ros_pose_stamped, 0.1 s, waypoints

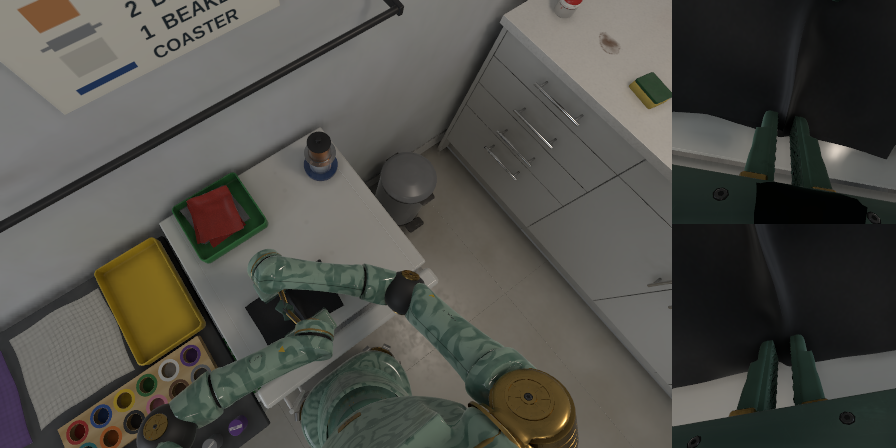R 483 -41 864, -3 -1 -100, 1 100 -1, 13. L 370 -37 865, 21 -1 -98, 0 -100 1, 13. Base. Camera 307 -72 1795, 25 -18 -95, -58 -82 0
right_pose: {position: {x: 0.4827, y: -0.0407, z: 0.8642}, orientation: {x: -0.005, y: -1.000, z: 0.004, w: 0.017}}
right_gripper: {position: 0.0130}
left_pose: {position: {x: 0.3697, y: -0.0372, z: 0.8652}, orientation: {x: 0.994, y: -0.001, z: 0.106, w: 0.003}}
left_gripper: {position: 0.0128}
base: {forward: 0.0000, left: 0.0000, turn_left: 0.000}

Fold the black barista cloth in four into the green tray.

right_pose: {position: {x: 0.4827, y: -0.0423, z: 0.8587}, orientation: {x: -0.003, y: -1.000, z: 0.006, w: 0.018}}
right_gripper: {position: 0.0061}
left_pose: {position: {x: 0.3693, y: -0.0364, z: 0.8608}, orientation: {x: 0.995, y: -0.006, z: 0.099, w: -0.001}}
left_gripper: {position: 0.0068}
base: {forward: 0.0001, left: 0.0001, turn_left: 0.000}
